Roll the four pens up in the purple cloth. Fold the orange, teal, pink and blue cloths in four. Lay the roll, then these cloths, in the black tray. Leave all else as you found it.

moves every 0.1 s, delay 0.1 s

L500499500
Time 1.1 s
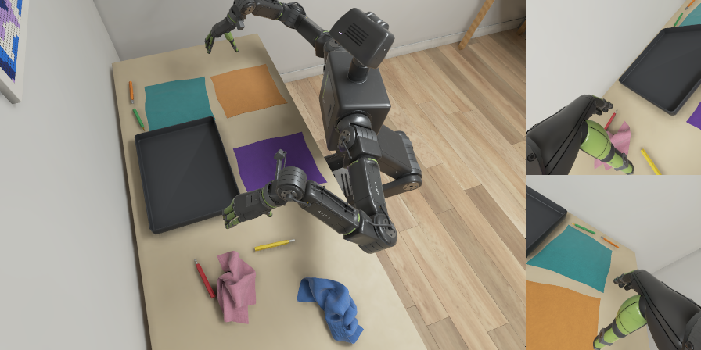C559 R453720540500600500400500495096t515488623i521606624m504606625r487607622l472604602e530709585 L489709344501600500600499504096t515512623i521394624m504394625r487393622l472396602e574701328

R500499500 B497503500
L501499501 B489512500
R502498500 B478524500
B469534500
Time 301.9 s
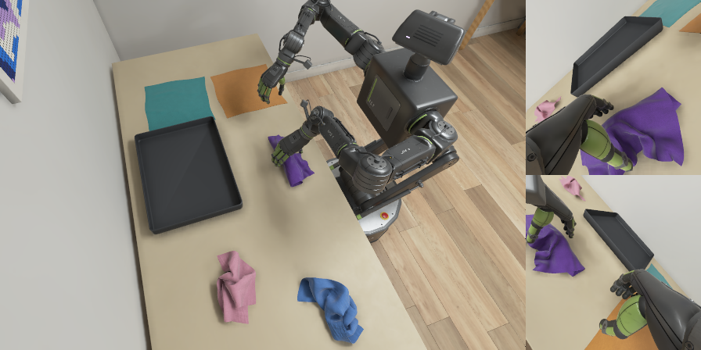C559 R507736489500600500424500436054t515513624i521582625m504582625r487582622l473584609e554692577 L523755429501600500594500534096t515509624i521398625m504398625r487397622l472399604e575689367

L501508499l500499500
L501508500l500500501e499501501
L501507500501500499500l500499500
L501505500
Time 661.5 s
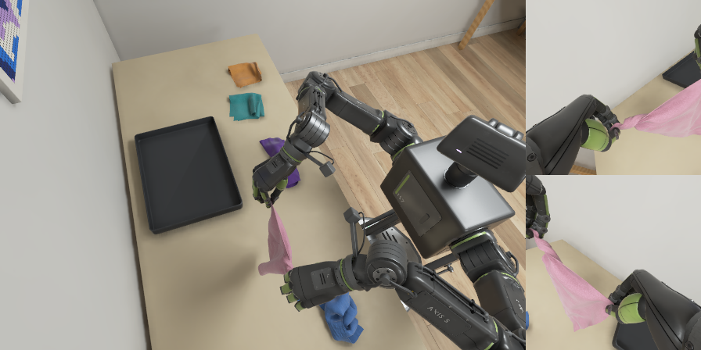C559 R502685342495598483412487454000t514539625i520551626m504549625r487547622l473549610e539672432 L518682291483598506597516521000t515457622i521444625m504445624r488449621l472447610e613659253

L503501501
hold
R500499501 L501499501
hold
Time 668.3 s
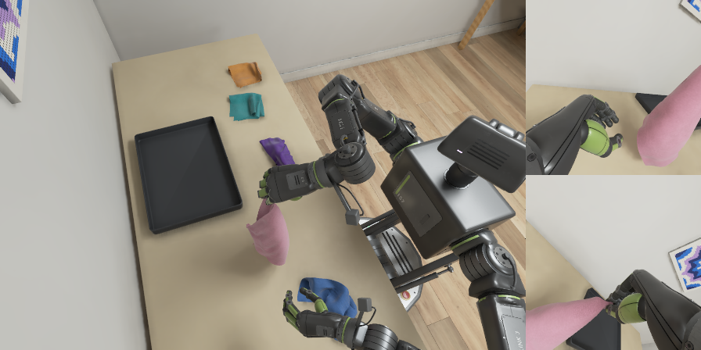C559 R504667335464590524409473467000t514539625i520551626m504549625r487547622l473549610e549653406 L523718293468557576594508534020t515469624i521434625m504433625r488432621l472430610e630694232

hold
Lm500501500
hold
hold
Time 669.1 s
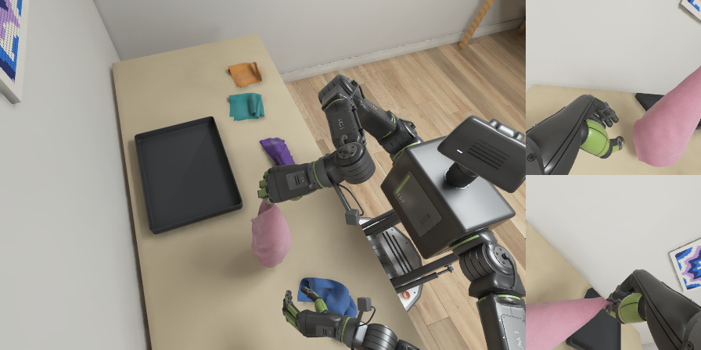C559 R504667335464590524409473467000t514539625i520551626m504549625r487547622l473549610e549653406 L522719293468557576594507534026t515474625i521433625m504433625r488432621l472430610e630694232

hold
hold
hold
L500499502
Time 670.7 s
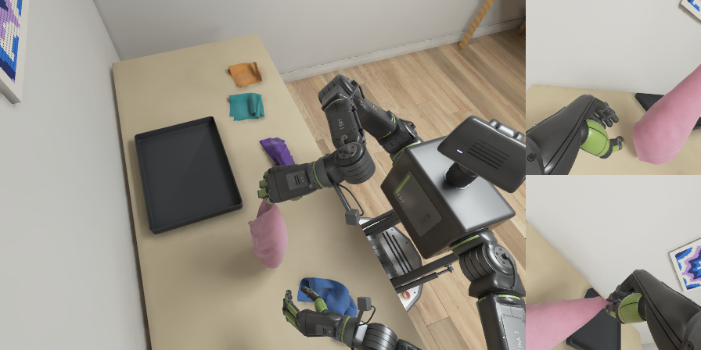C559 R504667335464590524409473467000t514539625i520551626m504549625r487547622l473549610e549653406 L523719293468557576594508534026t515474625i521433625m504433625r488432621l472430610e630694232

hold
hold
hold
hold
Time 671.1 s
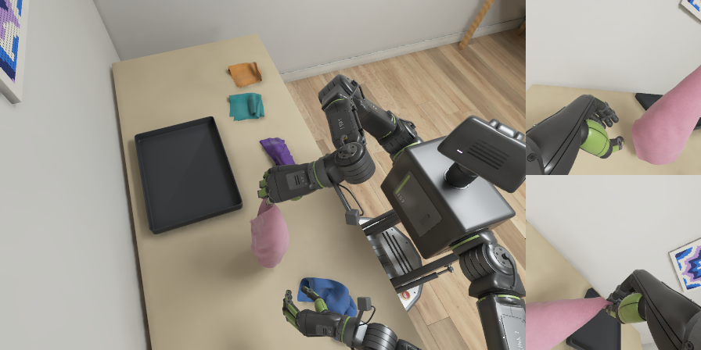C559 R504667335464590524409473467000t514539625i520551626m504549625r487547622l473549610e549653406 L523719293468557576594507534026t515474625i521433625m504433625r488432621l472430610e630694232

hold
hold
hold
hold
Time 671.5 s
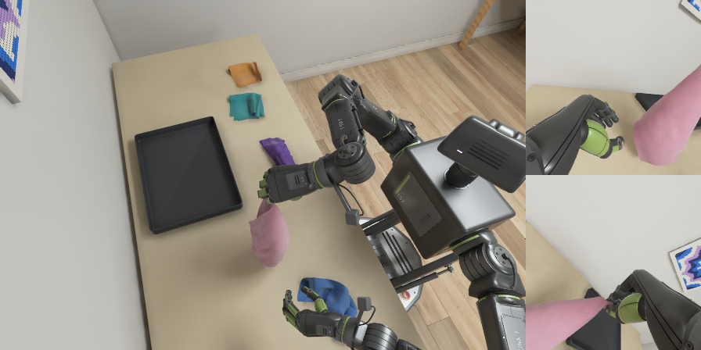C559 R504667335464590524409473467000t514539625i520551626m504549625r487547622l473549610e549653406 L523719293468557576594507534026t515474625i521433625m504433625r488432621l472430610e630694232

hold
hold
hold
hold
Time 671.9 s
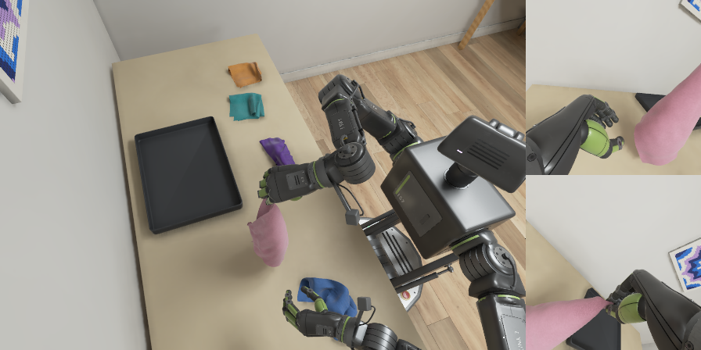C559 R504667335464590524409473467000t514539625i520551626m504549625r487547622l473549610e549653406 L523719293468557576594507534026t515474625i521433625m504433625r488432621l472430610e630694232

hold
hold
hold
hold
hold
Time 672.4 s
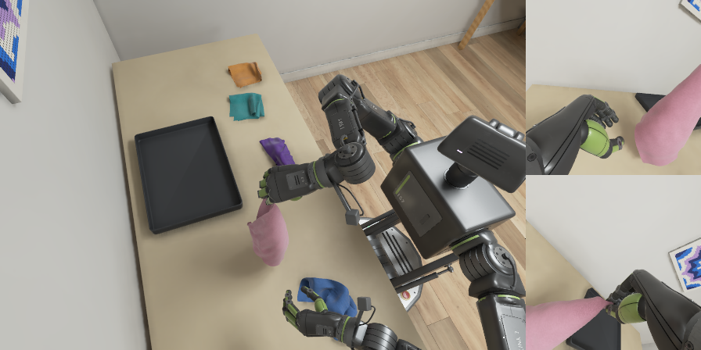C559 R504667335464590524409473467000t514539625i520551626m504549625r487547622l473549610e549653406 L523719293468557576594507534026t515474625i521433625m504433625r488432621l472430610e630694232

hold
hold
hold
hold
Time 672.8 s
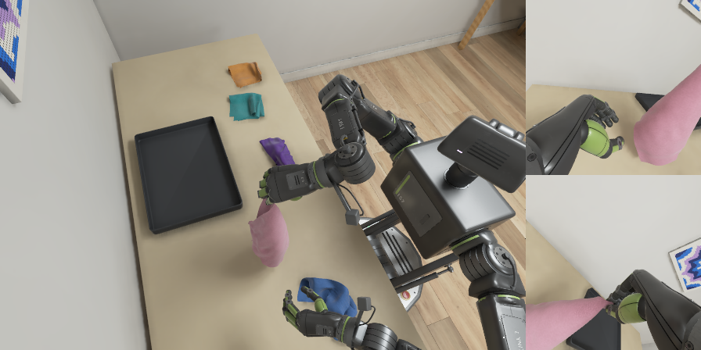C559 R504667335464590524409473467000t514539625i520551626m504549625r487547622l473549610e549653406 L523719293468557576594507534026t515474625i521433625m504433625r488432621l472430610e630694232

hold
hold
hold
hold
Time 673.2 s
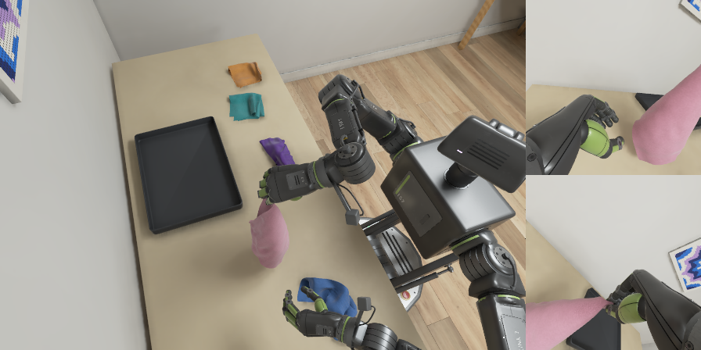C559 R504667335464590524409473467000t514539625i520551626m504549625r487547622l473549610e549653406 L523719293468557576594507534026t515474625i521433625m504433625r488432621l472430610e630694232

hold
R502499503500497500500 L500499501500502500500
R503499503500493500500 L499499501500504499500
R505499504499489500500 L497499501499505499500
R506499505499486500500e496503521 L497498502499507500500
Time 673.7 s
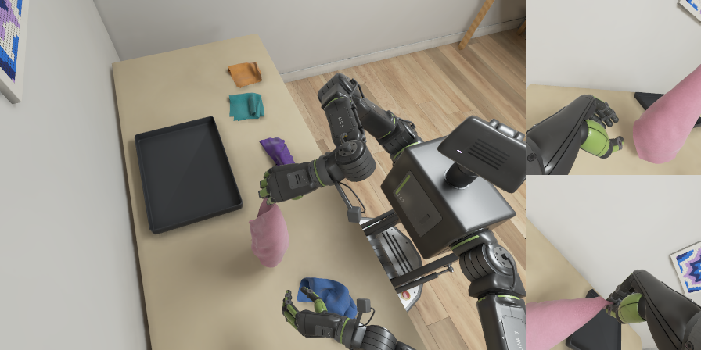C559 R504667335463590521412473461000t514539625i520551626m504549625r487547622l473549610e548654410 L522719293471557577595507530026t515474625i521433625m504433625r488432621l472430610e628695232

R506499505500485500500 L497498502499508500500
R506499505500484500500 L497499502499507500500
R506499505500484500500 L497499502499507500500
R506498505499485500500 L497498502499508500500
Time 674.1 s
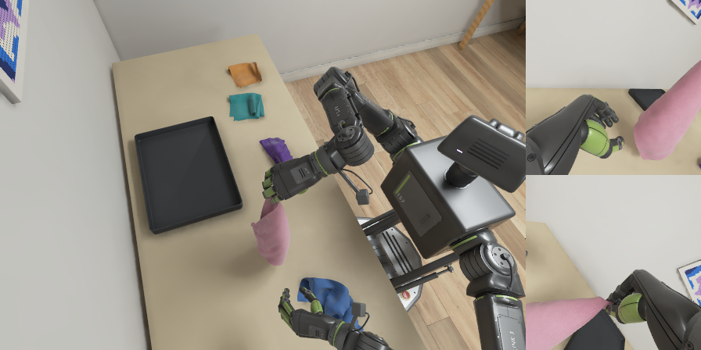C559 R506667336459590512423473442000t514539625i520551626m504549625r487547622l473549610e546657419 L521719293480559579598507520026t515474625i521433625m504433625r488432621l472430610e625698233

R507499505499485500500 L497498503499508500500
R506499505500484500500 L497499503499507500500
R506499505500484500500 L497499503499507500500
R506499505500485500500 L496498503499507500500e490502503
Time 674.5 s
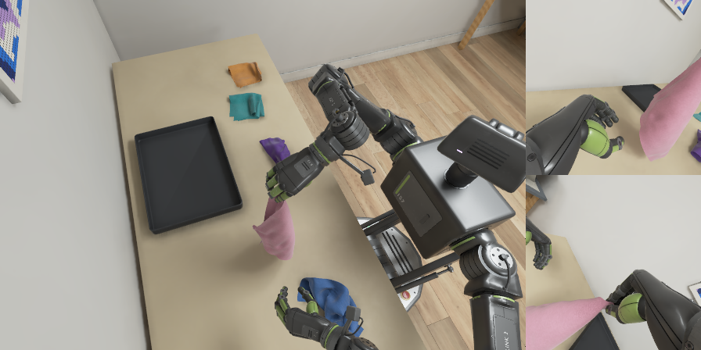C559 R509667337457590503437473427000t513539625i520551626m504549625r487547622l473549610e544660425 L520718294488559580599507509026t515474625i521433625m504433625r488432621l472430610e621700234

R507499505500485500500 L496498503499507500500e488500504
R506499505499484500500 L497498504499507501500
R506499505499484500500 L497499503499506500500
R506499505500485500500e498509511 L497499503499506500500
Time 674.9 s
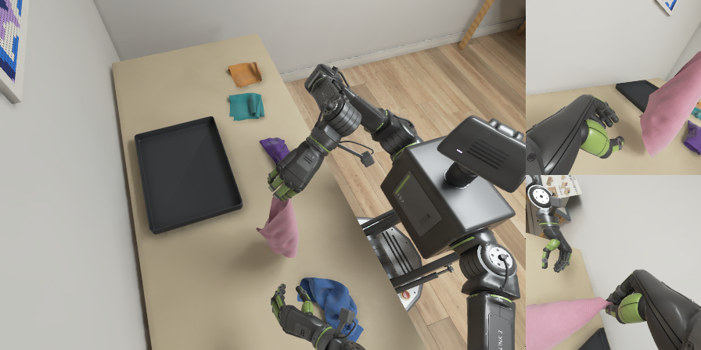C559 R511667338457590493456472415000t513539625i520551626m504549625r487547622l473549610e542665431 L518718295497560580600507498026t515474625i521433625m504433625r488432621l472430610e617701235

R506499505500485500500 L498499504499507500500
R506499505500484499500 L498499504499507500500
R506499505500484499500 L497498504500507500500
R506499504500485500500 L497499504500507500500
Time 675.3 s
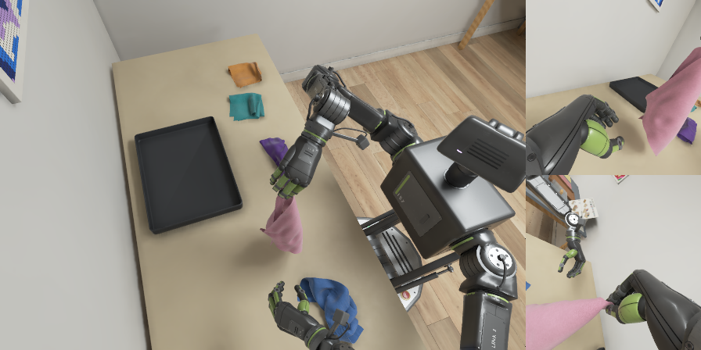C559 R513667339461590483477472407000t513539625i520550626m504549625r487547622l473549610e541670436 L517718296505561579599507488026t515474625i521433625m504433625r488432621l472430610e612702237

R506499504500485500500 L498498504499506500500
R506499505500484500500 L498498504499506500500
R507499505500484500500 L497498505500506500500
R506499504500485500500 L497499505500506500500
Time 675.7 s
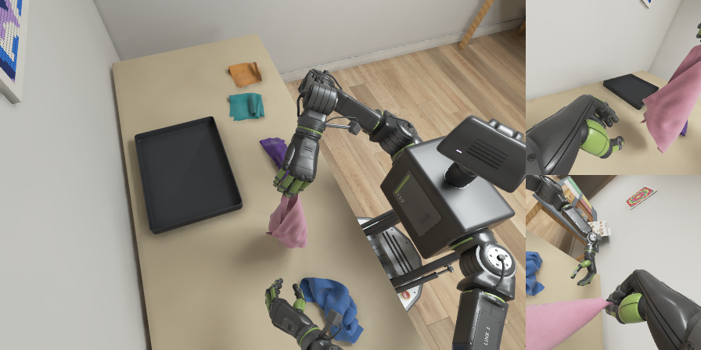C559 R516667340466590474500473404000t513539625i520550626m504549625r487547622l473549610e539674437 L516718298513562577597507479026t515474625i521433625m504433625r488432621l472430610e607703240

R506499504500485500500 L497498505499506501500
R506499504500484500500 L497499505499506501500
R506499504500484500500e497506497 L498499506499506500500
R507499504500485500500 L498499506499506500500
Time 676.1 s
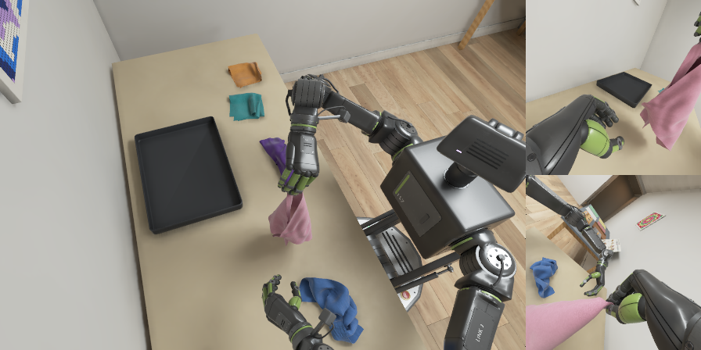C559 R519667342474590466525472407000t512539625i520550625m504549625r487547622l473549610e537679435 L515718300520563575595507468026t515474625i521433625m504433625r488432621l472430610e600704244

R507499505500485500500 L497498506500506500500
R506499504500484500500 L497498506500506500500
R506499504500484500500 L497499506499506500500
R506499504500484499500 L497499507499506501500
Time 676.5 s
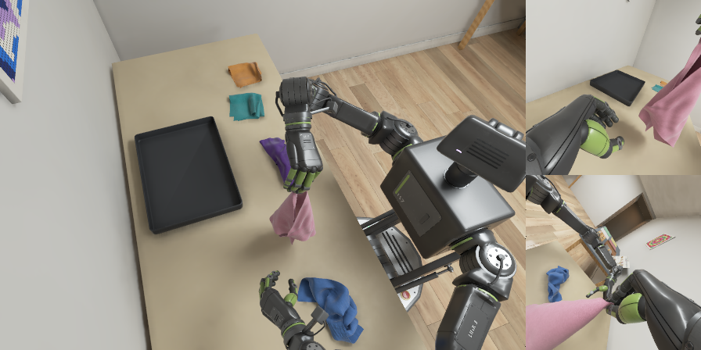C559 R521667343482590461546472416000t512539625i520550625m504549625r487547622l473549610e535681432 L513717302527563573591507460026t515474625i521433625m504433625r488432621l472430610e595703248

R506498504500485500500 L497498507500506501500
R507499504500485500500 L498498507500505500500
R507499504500484500500 L498499507499505500500
R507499504500485500500 L498498507499505500500
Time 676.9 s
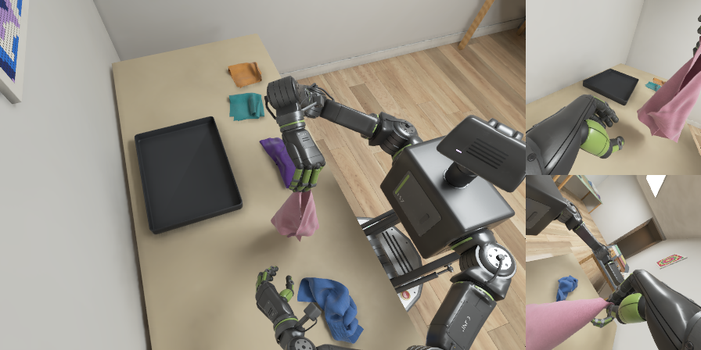C559 R524667345492590457564472429000t512539625i520549625m504550625r487547622l473549610e534682427 L512717305533564570588507452026t515474625i521433625m504433625r488432621l472430610e590703252

R505499503500488500500 L498498506500505501500
R504499502500491500500 L499499504500503501500
hold
R502499501501499500500
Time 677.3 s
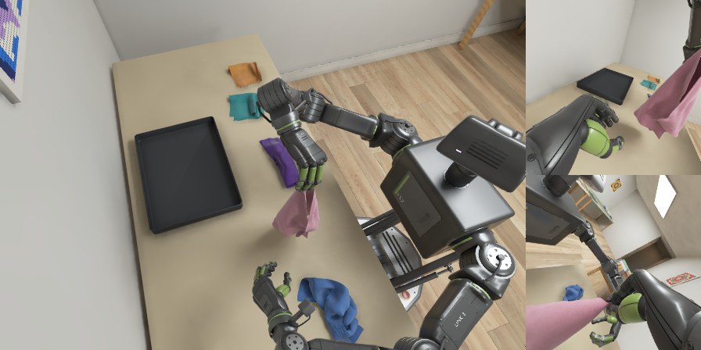C559 R526667345499590456575472440000t512539625i520549625m504550625r487547622l473549610e533683423 L511717307536564567585507447026t515474625i521433625m504433625r488432621l472430610e587703255

hold
hold
hold
R501499500
